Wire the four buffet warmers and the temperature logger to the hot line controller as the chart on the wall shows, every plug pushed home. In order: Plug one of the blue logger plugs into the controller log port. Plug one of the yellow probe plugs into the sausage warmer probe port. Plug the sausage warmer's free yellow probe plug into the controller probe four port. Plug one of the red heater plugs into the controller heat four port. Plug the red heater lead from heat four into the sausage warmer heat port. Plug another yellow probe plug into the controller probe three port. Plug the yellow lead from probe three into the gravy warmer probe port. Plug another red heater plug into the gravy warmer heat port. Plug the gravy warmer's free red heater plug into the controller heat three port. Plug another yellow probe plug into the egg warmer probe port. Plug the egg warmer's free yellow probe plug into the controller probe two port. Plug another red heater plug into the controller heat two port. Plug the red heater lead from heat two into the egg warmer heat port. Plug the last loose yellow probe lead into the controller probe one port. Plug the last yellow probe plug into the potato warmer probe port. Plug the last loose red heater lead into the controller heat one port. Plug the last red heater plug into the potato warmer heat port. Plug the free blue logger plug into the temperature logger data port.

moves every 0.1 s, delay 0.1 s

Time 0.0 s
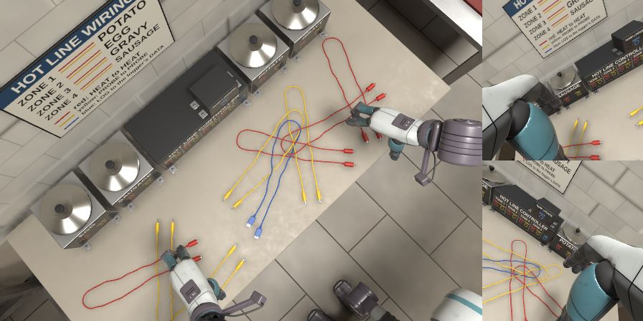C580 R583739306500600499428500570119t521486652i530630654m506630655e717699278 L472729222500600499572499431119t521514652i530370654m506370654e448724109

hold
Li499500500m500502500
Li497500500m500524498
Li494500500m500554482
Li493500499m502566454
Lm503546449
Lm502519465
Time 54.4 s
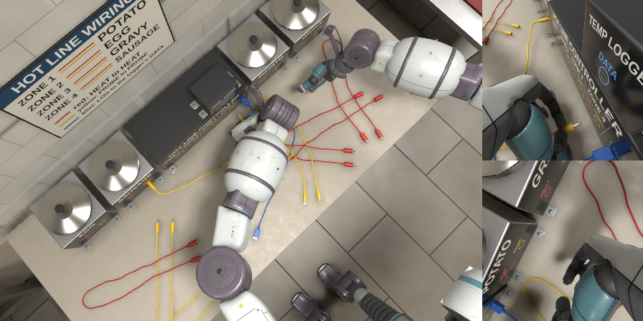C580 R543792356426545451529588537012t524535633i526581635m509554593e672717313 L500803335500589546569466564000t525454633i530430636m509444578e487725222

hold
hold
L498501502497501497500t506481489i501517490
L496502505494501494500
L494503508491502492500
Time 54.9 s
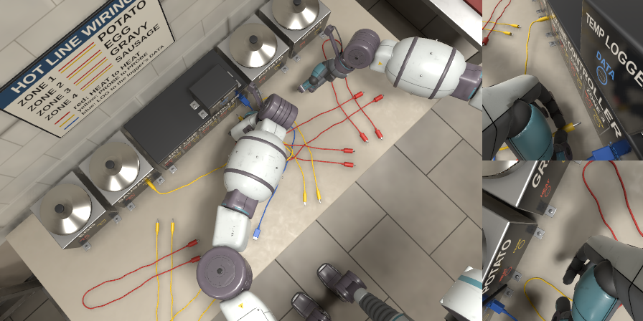C580 R543792356426545451529588538012t524535633i526581635m509554593e672717313 L499803336504590543568466565000t526455633i527430636m509444578e489725223

L495504510491502491500i503516491
L493502511494501494500
L492501511497501497500
L491499509i501517490
L492499507
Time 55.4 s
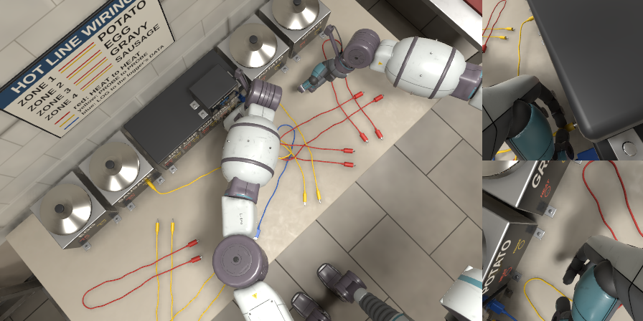C580 R543792356426545451529588537012t524535633i526581635m509554593e672717313 L496804340514593534567466566000t527454633i531430636m509444578e497723228

L494499506501499501500
L493501505501498501500i503516491
L493502504
L495501503500498500500
L495500503i500518489
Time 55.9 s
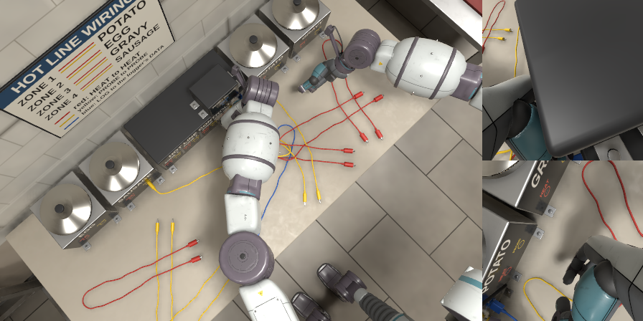C580 R543792356426545451529588538012t524535633i526581635m509554593e673717313 L494804342513593535566466567000t527454633i532430637m509444578e500722231

hold
hold
Lt506481488i503516490
hold
Lt504486492i502511494
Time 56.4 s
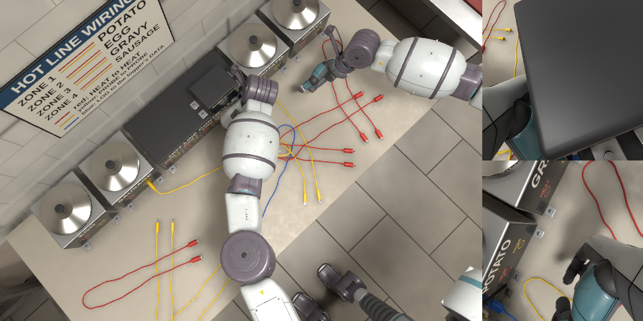C580 R543792356426545451529588538012t524535633i526581635m509554593e672717313 L494804343512593535566466567000t525455633i527431636m509444578e501722231

L498501501t502496498i501504498
L499501501t500501500i500499500
L500501500
L502501499500499500500i500499500
L505502496503496503500t501501500i500499500
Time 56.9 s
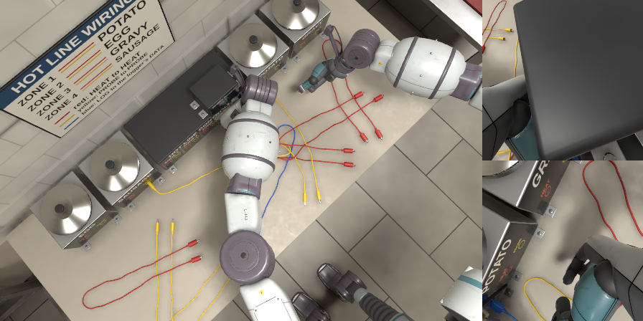C580 R543792356426545451529588537012t524535633i526581635m509554593e672717313 L494804342512593535565466568000t525456633i527429636m509444578e501722231

L508502493506493506500t500504500i499496500
L510503490508491509500t500505500i499495500
L509502490508490509500t499496499i501505498m500501514
L506501494506493506500t500487495i502514494m500501511
L502500497503497503500t499498500i500502499m500500511
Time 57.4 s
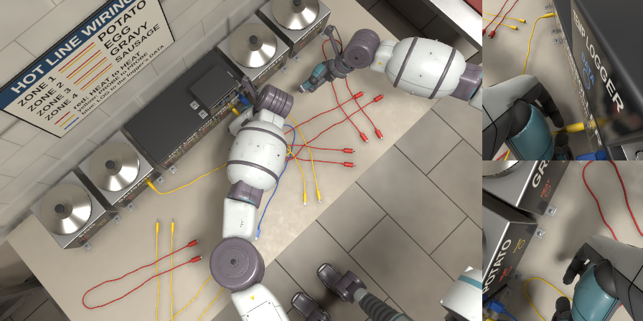C580 R543792356426545451529588537012t524535633i526581635m509554593e672717313 L497804339496589546560466572000t525457633i527429635m509446586e495724227

Li500498501
Lt501496499i501504499m500500501
L499499500t502488494i503513494m500500496
L499498501t502483491i503516491
L496498503t500496499i499503499m500500501
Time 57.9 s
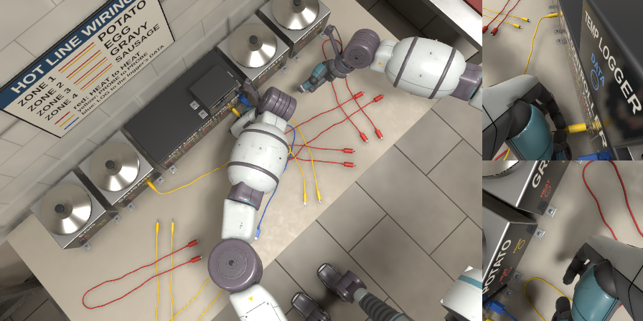C580 R543792356426545451529588537012t524535633i526581635m509554593e672717313 L497804339494588547560465572000t524453632i530434634m509446589e494725226

L494497506t502490496i500509496m500501500
L492498508t504483492i503514492m500500496
L490499509t505482491i503515491m500500496
L490501509i503516490m500500496
L491501508m500500497
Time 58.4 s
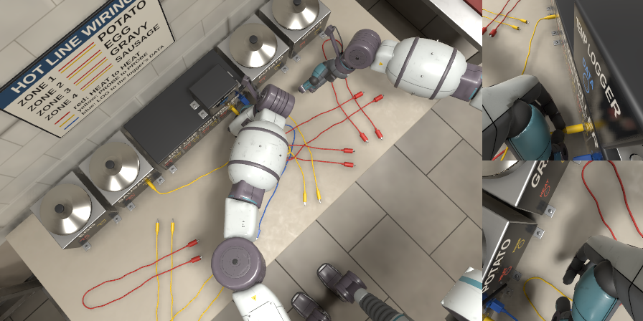C580 R543791356426545451529588538012t524535633i526581635m509554593e673717313 L495803341494588547560466572000t520452633i528433635m509446586e495724227

L494500506t506491495i502509494m500500501
L495500504t504504499i499495498m500500506
L498501501t502512502i498487500m500499508
L500501498t502515503i498486501m500500506
L502502497t501510501m500500503
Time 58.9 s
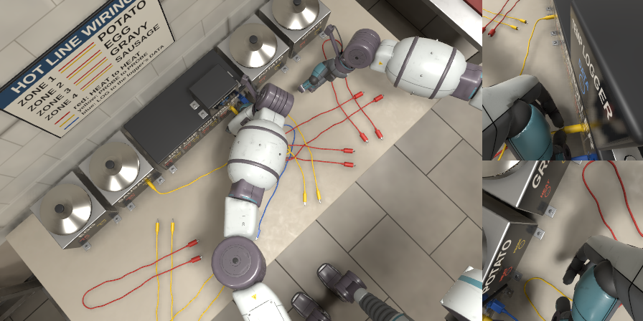C580 R543792357426545451529588538012t524535633i526581635m509554593e673717313 L495803341494588547560466572003t523458633i527424634m509446591e496724228

Lt501503499i499497500
hold
L501500500i500501500
hold
hold
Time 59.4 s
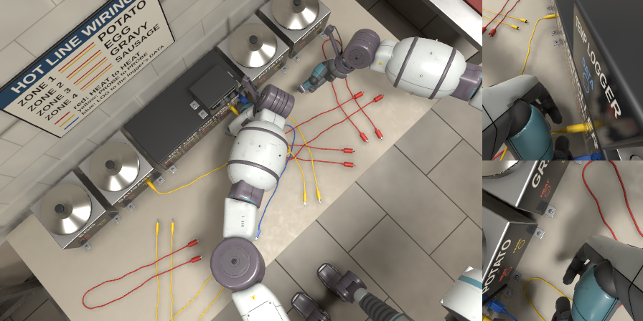C580 R543792356426545451529588537012t524535633i526581635m509554593e672717313 L496804340494588547560466572011t524464633i526419635m509446593e495724227

R498498498 L500498498
R496495495 L501494496t500501500i500499500
R491494491 L502489490500501500500t500502500
R486497487 L502484483500503500500
R486502486 L494484472499509501500i500499500
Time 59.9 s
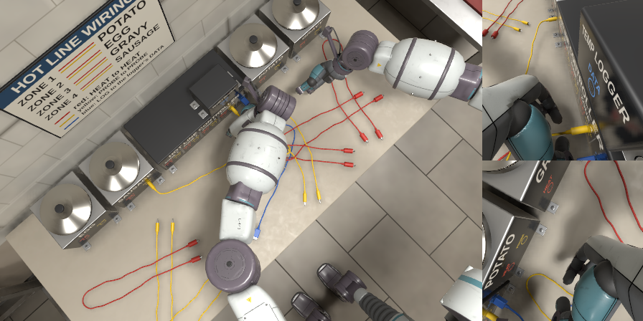C580 R541790354426545451529588537012t524535633i526581635m509554593e672717313 L497801338494588547561466572013t524465633i526418635m509446593e492723226

R489506488 L485486460499518502500
R494506494 L476491448499526502500
R497503497 L472495440499531502500e432482435
L469499437498533503500
L469500435499535503500
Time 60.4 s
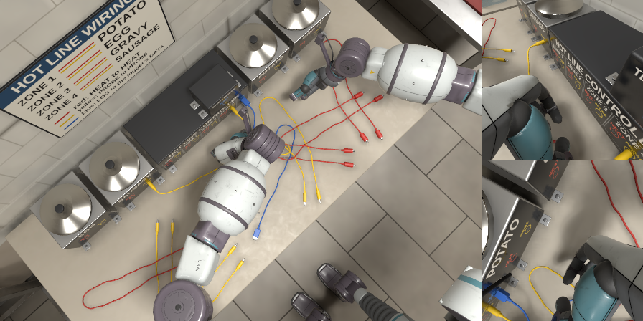C580 R536792350426545451529588537012t524535633i526581635m509554593e670718314 L488796314508589546585470544014t524466633i526417635m509446593e465717204

L469502435499536503500
L469503435500536503500
L468504435501535503500
L468505435501535502500e471482410
L469506435501536502500e479480411
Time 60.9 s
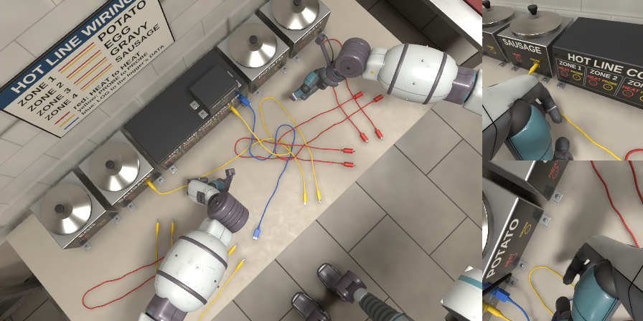C580 R537792350426545451529588537012t524535633i526581635m509554593e670718313 L473798281527590535596476487014t524466633i526417635m509446593e441709164

L469506436502536502500e487480413
L470506437503535502500e494480419
L471507440503533501500
L474509446502530501500
R500500501 L478508456502525500500
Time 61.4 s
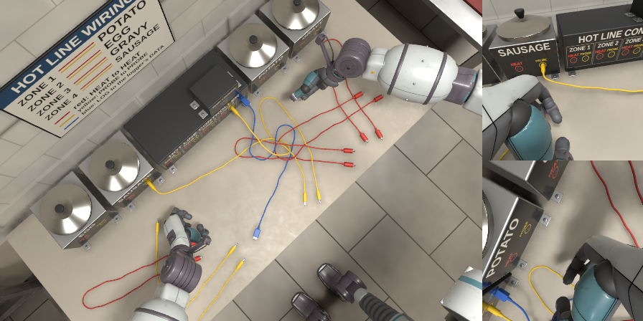C580 R537792350426545451529588538012t524535633i526581635m509554593e670718314 L459801250539590517573481434014t524466633i526417635m509446593e434699123

L482507464502521500500e502477477
L484506468502519500500
L485506472501516500500e502486486
L486505475501514500500e503502482
L491504483501509500500e503508484
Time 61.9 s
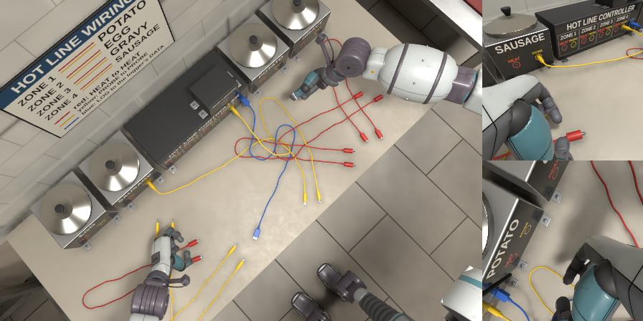C580 R537792350426545451529588537012t524535633i526581635m509554593e670718314 L451804232542590506547484413014t524466633i526417635m509446593e436689110

hold
L499499500500501499500
hold
hold
L503502503
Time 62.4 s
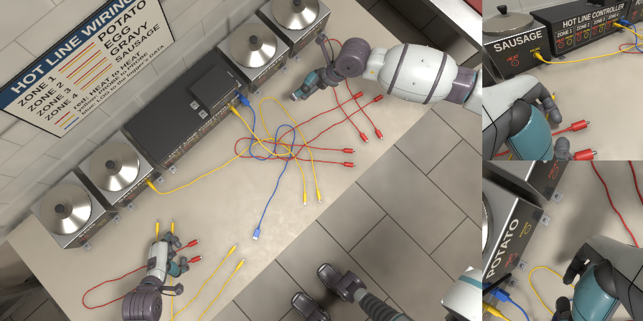C580 R537792350426545451529588537012t524535633i526581635m509554593e670718314 L449805229543590504541484410014t524466633i526417635m509446593e436692106

L506505506e499507505
L512510511500499500500e499515507
L514514514t500499500i500502500
L512515513500499501500t500495500i500505500
L507515509
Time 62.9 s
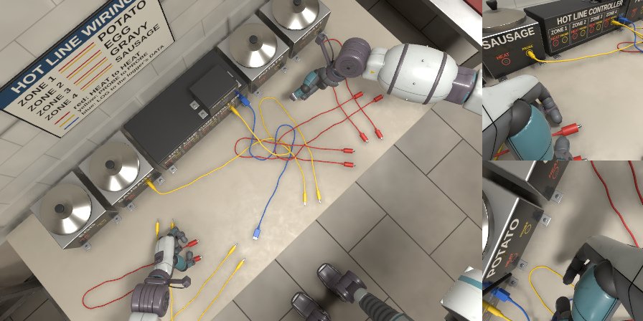C580 R537792350426545451529588538012t524535633i526581635m509554593e670718314 L454809233543590504542484411013t524466633i526418635m509446593e436696109

L503512504500499500500i500505500
L501508500i500503500
L500504499t500499500
Lt500498500
Lt500501500i500502500
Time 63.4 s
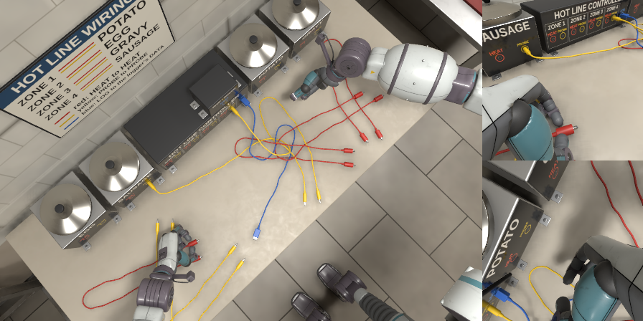C580 R537792350426545451529588538012t524535633i526581635m509554593e670718314 L455813235543590505543484411005t524461633i526424635m509446593e435698113

Lt500497498i501505498m500500497
Lt500494497i501507497m500501496
L500503499501500501500t500499501i500498501m500500501
L500503501503500501500t499500502i499495502
L499504504505500502500t499501502
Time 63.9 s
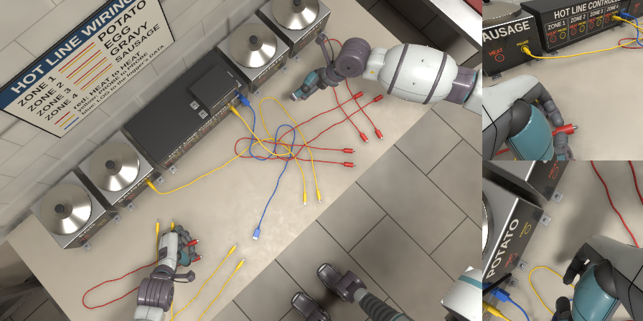C580 R537792350426545451529588537012t524535633i526581635m509554593e670718314 L455813235542590505543485411002t525459632i527427635m509446591e435699113

L497505507508500504500i499496501
L495506508510500505500
L494506508510500505500i499496502
L495506507508500504500t500492497i501505498m500500498
L496507506506500503500t501486494i503513494m500501496
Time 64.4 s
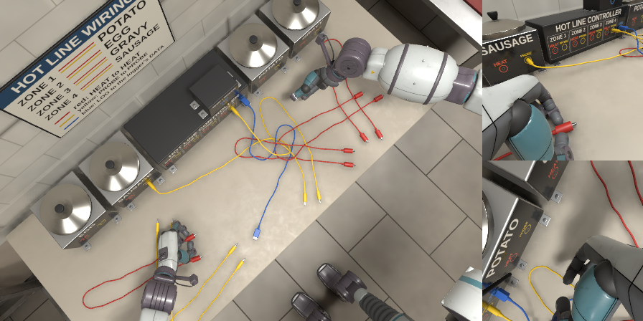C580 R537792350426545451529588538012t524535633i526581635m509554593e670718314 L453814240536592517543500410004t525459632i526423635m509446593e436704109

L497507505504500502500t501482492i503517491
Lt501485494m500500496
L499505501501500500500m500500496
Lm500500496
L500503500i503515492m500500496
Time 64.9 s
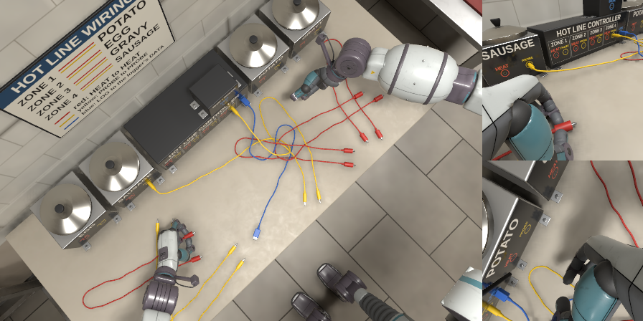C580 R537792350426545451529588538012t524535633i526581635m509554593e670718314 L452814241535591521543505410000t526455630i527426634m509446586e437709107

L500500500m500500496
L500494501
L500486502500499500500m500500497
L503474506500496500500t501487495i503514493m500499497
L507465511499492500500t501491497i502510496m500499497e501499494
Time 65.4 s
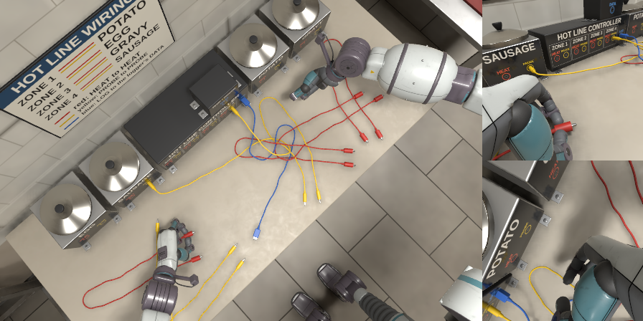C580 R537792350426545451529588537012t524535633i526581635m509554593e670718314 L452810242534591522544505410000t525455631i527426634m509446581e437708106

L511456518498488499500t501495499i501506498
L513450525497485499500t502493497i501508496m500498498
L516449529496482498500t502491496i502510495m500499499
L518451532496480498500t502489495i502512494m500499500e494495529
L520456536496477497500t502487494i502513493e493495543
